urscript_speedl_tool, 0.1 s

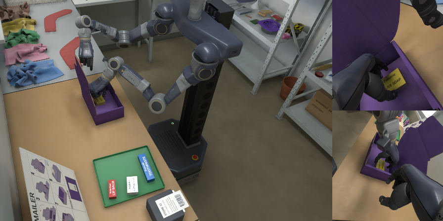R -334 953 1230, 0 100 0, 22 0 -97, 22, tips 15 21 125, 15 72 125, 6 43 74, -10 40 66, -21 39 59. L -282 1049 1084, 0 100 0, 88 0 47, 39, tips 14 -10 125, 15 -83 126, 6 -44 74, -10 -41 66, -22 -39 60. Base. Camera 1087, 7 72 69, 100 -10 0

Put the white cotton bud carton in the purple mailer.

speedl(in_tool([0.000, 0.000, 0.000, 0.00, 0.00, 0.00]), a=5) # right
rq_move(198) # right
set_thumb([0.000, 0.000, 0.000]) # right
set_index([0.000, 0.000, 0.000]) # right
set_middle([0.000, 0.000, 0.000]) # right
set_ring([0.000, 0.000, 0.000]) # right
set_little([0.000, 0.000, 0.000]) # right
speedl(in_tool([-0.008, 0.001, -0.195, 0.00, 0.00, 0.00]), a=5) # left
rq_move(152) # left
set_thumb([0.000, 0.000, 0.000]) # left
set_index([0.000, 0.000, 0.000]) # left
set_middle([0.000, 0.000, 0.000]) # left
set_ring([0.000, 0.000, 0.000]) # left
set_little([0.000, 0.000, 0.000]) # left
set_base([0.000, 0.000, 0.00])
